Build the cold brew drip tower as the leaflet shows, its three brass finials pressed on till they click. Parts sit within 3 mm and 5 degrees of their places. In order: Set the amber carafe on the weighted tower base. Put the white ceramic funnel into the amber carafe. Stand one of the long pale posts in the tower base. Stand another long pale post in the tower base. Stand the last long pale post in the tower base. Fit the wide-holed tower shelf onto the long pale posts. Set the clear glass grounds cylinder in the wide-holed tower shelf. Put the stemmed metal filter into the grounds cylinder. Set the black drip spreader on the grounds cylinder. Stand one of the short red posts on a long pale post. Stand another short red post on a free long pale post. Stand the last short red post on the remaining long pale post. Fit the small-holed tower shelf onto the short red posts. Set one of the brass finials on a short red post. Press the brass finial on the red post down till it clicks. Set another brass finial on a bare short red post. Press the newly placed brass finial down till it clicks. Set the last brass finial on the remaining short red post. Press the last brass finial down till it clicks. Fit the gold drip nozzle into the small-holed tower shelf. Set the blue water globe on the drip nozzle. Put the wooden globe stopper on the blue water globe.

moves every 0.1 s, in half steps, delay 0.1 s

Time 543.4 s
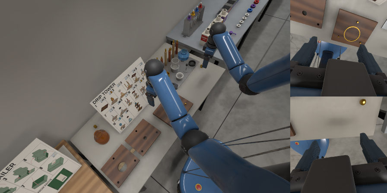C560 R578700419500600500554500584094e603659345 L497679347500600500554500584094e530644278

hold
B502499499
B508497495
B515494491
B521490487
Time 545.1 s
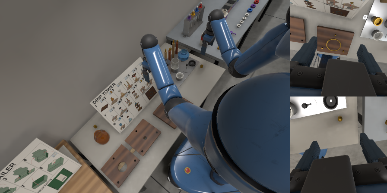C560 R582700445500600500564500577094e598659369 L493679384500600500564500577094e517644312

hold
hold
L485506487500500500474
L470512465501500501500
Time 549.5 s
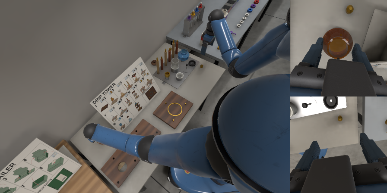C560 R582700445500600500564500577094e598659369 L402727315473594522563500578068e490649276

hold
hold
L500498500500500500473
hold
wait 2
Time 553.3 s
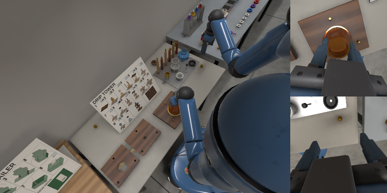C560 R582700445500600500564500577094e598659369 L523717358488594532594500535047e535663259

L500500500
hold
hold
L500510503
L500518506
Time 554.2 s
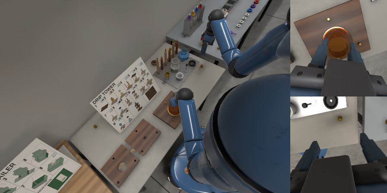C560 R582700445500600500564500577094e598658369 L523721358488594532594500535047e535663260

hold
hold
L500502500500500500514
hold
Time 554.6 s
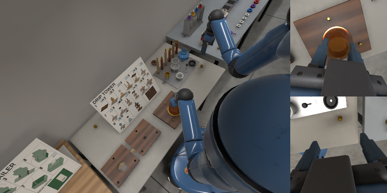C560 R582700445500600500564500577094e598659369 L523722358488594532594500535047e535663260

hold
hold
hold
hold
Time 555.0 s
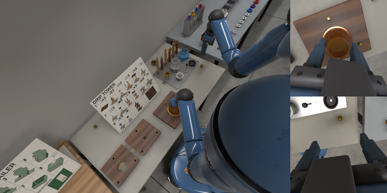C560 R582700445500600500564500577094e598659369 L523722358488594532594500535061e535663260

L500498500
hold
hold
hold
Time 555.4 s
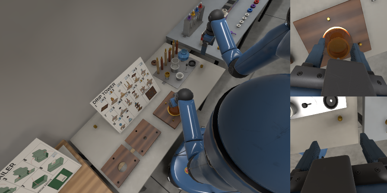C560 R582700445500600500564500577094e598659369 L523722358488594532594500535061e535663260

R485510492501500501475 L500480500
R467520483 L499460499
R446530473503500503500 L493450496
R429536465505500507500 L481448491
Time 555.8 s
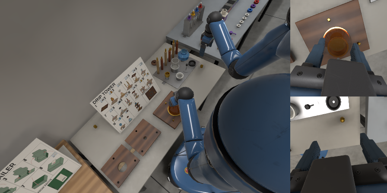C560 R579702444500600501564500577094e598659367 L523717358488594532594500535061e535663260

R420536460508500510500 L455458478
R417536460508500510500 L428476467
R419536461508500510500 L415492460
R419538461508498510500 L410502456
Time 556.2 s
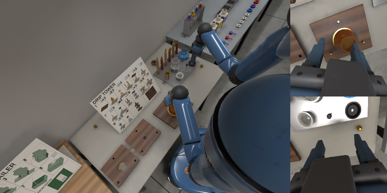C560 R559712434493600506564500577069e596661358 L511709353488594532594500535061e536663256

R422544461508498510500 L409510455
R426550465506500511500 L410514456
R438558470505500510500 L410516456
R451566477505500507500 L409516457
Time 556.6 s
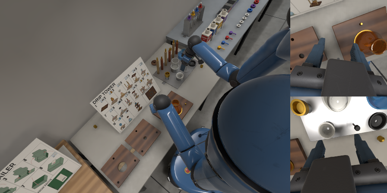C560 R543722426487598511563500577069e596662354 L491711343488594532594500535061e538662255

R472564486 L409516457
R490556496503500503500 L412518457
R499546501 L415516460
R501534501 L422512464
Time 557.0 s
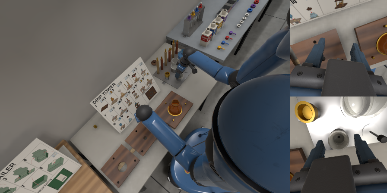C560 R537734424484598513563500577069e595661354 L473714334488594532594500535061e536663258

R503518500 L439506472
L459502479
R500500500 L480500490500500500500
hold
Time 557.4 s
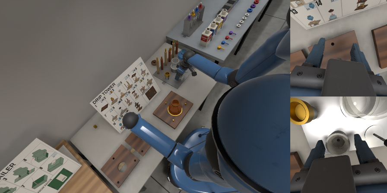C560 R537739424484598513563500577069e594661355 L459716328488594532594500535061e531662262

hold
hold
hold
R500498497
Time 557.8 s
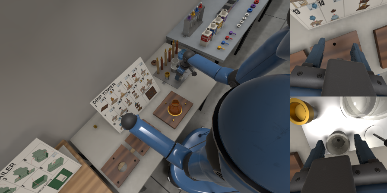C560 R537739424484598513563500577069e594661355 L459716327488594532594500535061e531662262

R500498494
hold
hold
R501500499
hold
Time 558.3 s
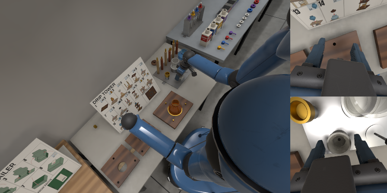C560 R537739423484598513563500577069e594661354 L459716327488594532594500535061e531662262

hold
R500500500
R500500500500500500478
hold
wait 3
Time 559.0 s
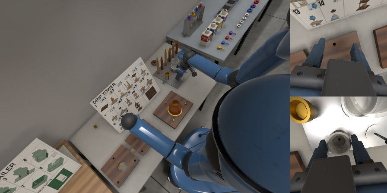C560 R537739423484598513563500577053e595661354 L459716327488594532594500535061e531662262

hold
R500490500
R500474500
R501462499
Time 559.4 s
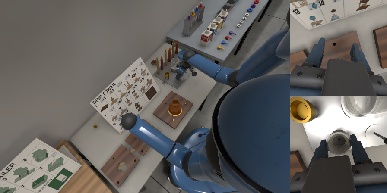C560 R537738423484598513563500577053e595661354 L459716327488594532594500535061e531662262

R501454496
R495444482
R490436458
R486436436
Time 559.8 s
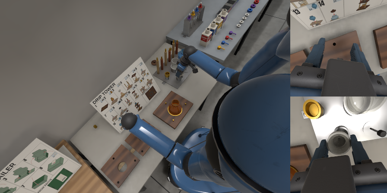C560 R537726420484598514563500577053e596662351 L459716328488594532594500535061e531662262

R482442422
R482450416
R480456412
R479460410
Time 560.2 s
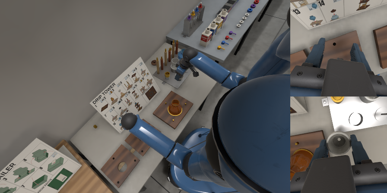C560 R533714403484598514563499577053e602663344 L459716327488594532594500535061e531662262

R479464408
R479466408
R479470405
R477476403
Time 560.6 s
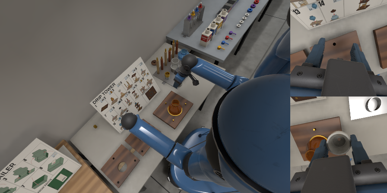C560 R528706383484598514563499577053e608662340 L459716327488594532594500535061e531662262

R477484403
R480496412497498500500
R484512426
R489526450
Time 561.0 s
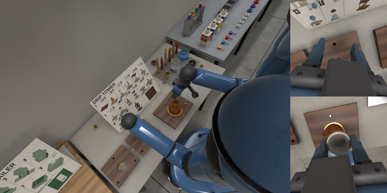C560 R524704361484598514563500578053e611662341 L459716327488594532594500535061e531662262

R493534475
R497528492
hold
R500502500
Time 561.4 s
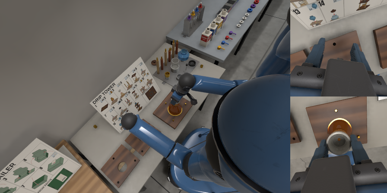C560 R523709358484598513563500578053e611662342 L459716327488594532594500535061e531662262

hold
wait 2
R501508501
R501516501
R500516500
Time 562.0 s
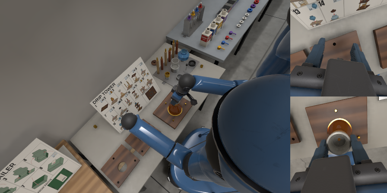C560 R523711358484598513563500578053e611662342 L459716327488594532594500535061e531662262

R500514500
R501518499
R501522499
R500520500
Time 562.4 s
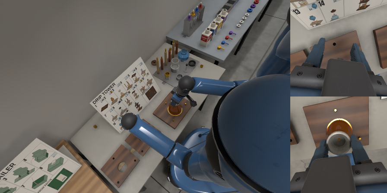C560 R523715358484598513563500578053e612662342 L459716327488594532594500535061e531662262

R500516500
R500508500
hold
hold
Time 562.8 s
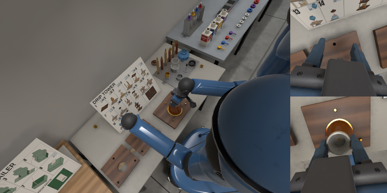C560 R523718358484598513563500578053e612662342 L459716327488594532594500535061e531662262

hold
hold
R501500499
hold
hold
hold
R500500500500500500513
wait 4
R500500500
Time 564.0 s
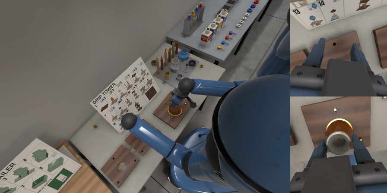C560 R523718358484598513563500578066e612662342 L459716327488594532594500535061e531662262

hold
hold
R500480500
R501460501
R496448510
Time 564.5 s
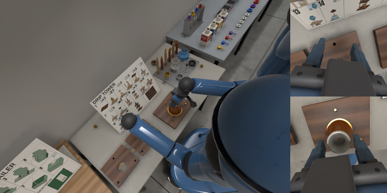C560 R523715358484598513563500578066e612662342 L459716327488594532594500535061e531662262

R493444523
R485446549499500499500
R478452572
R473460583
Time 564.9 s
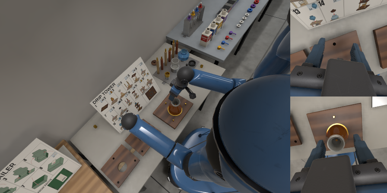C560 R521703366484598512563501578066e608662342 L459716327488594532594500535061e531662262

R473468589500502497500
R473472589
R473476589500500497500
R473478592499500499500
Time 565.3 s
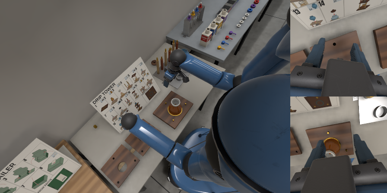C560 R514696388486598511563500578066e591662348 L459716327488594532594500535061e531662262

R473480592499500499500
R470484592500500497500
R472486593500500497500
R472488593
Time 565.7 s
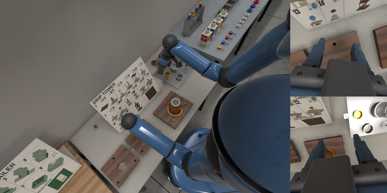C560 R508692406487599510563500578066e581659357 L459716327488594532594500535061e531662262

R473492592499500499500
R473496592
R472502591
R475514580501500499500
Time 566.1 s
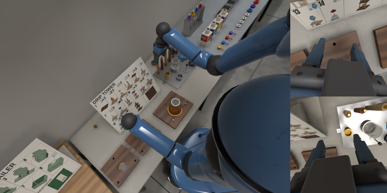C560 R502691427488599508563501578066e570652370 L459716327488594532594500535061e531662262

R480526563
R488532537
R495530514
R501520501
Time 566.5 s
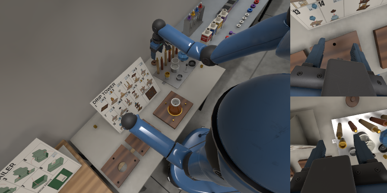C560 R498698439489599509563500578066e563644379 L459716328488594532594500535061e531662262

R501506499
hold
hold
R499518499500500500468
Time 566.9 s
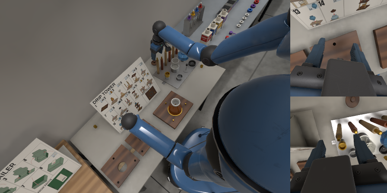C560 R499699439489599509563500578066e564645379 L459716327488594532594500535061e531662262

R497538500
R500546500
R500546500
R500548500
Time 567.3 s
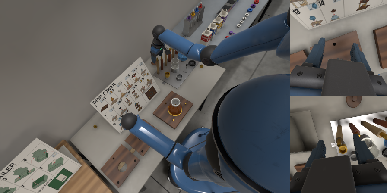C560 R498707439489599509563500578058e563644379 L459716327488594532594500535061e531662262

R500546500
R500542500
R500534500
R500518500
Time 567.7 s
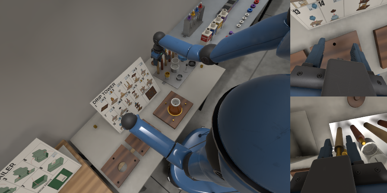C560 R498717439489599509563500578034e562643380 L459716327488594532594500535061e531662262

R501506499
hold
hold
R500498500500502500466
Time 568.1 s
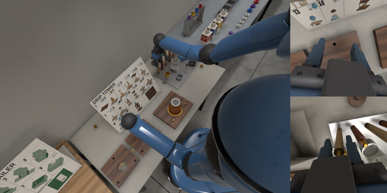C560 R498718439489599509563500578034e562643380 L459716327488594532594500535061e531662262

hold
hold
hold
hold
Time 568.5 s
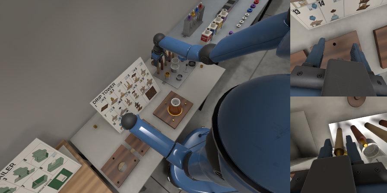C560 R498718439489599509564500577029e562643380 L459716327488594532594500535061e531662262

hold
R500496500
R500482500
R500466500
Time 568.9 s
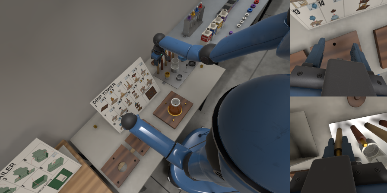C560 R498717439489599509564500577018e562643380 L459716328488594532594500535061e531662262

R500452494500498500500
R498440487499496499500
R491434468499492499500
R488436445500490500500
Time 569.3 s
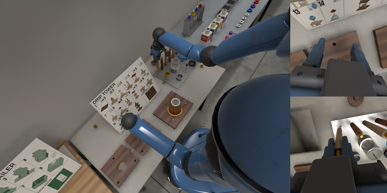C560 R498706437489599508562500579018e563645379 L459716328488594532594500535061e531662262

R487448423500490500500
R489458409500488500500
R491470403500486500500
R497480400499486499500
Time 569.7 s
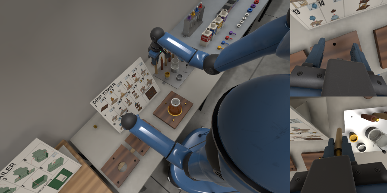C560 R495695419488599508554500584018e566650370 L459716327488594532594500535061e531662262

R501488398497486500500
R504492398499486501500
R509496398500484500500
R514500399499484499500
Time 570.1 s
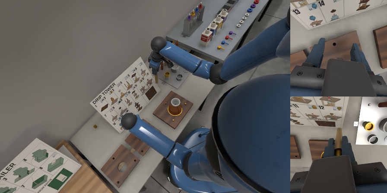C560 R495693397487599507545500589018e571655360 L459716328488594532594500535061e531662262

R518504400499484499500
R522506401500484500500
R528508401499484501500
R531510404497486500500
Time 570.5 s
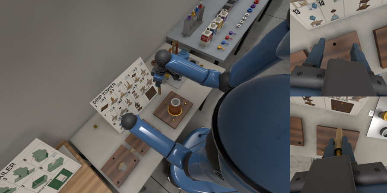C560 R500693374487599505534499594018e579659350 L459716327488594532594500535061e531662262

R535514408499486499500
R540518409500486500500
R544522410500488500500
R546528414499488499500
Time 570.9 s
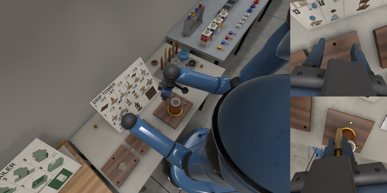C560 R508697354486599504524500597018e591662344 L459716327488594532594500535061e531662262

R543536426497490500500
R540540442499492501500
R525540466
R509536487499498499500
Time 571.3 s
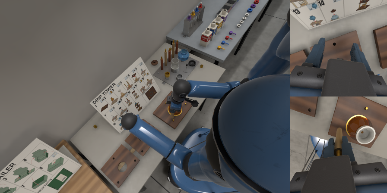C560 R517705339486599503517500599018e603663342 L459716327488594532594500535061e531662262

R501522496
R500506500
hold
hold
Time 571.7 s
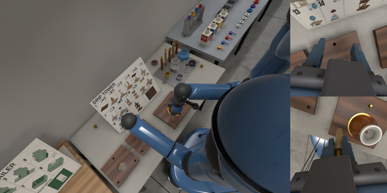C560 R518709338487599502516500599018e605663343 L459716328488594532594500535061e531662262

R500508500
R500518500
R500518500
R500516500
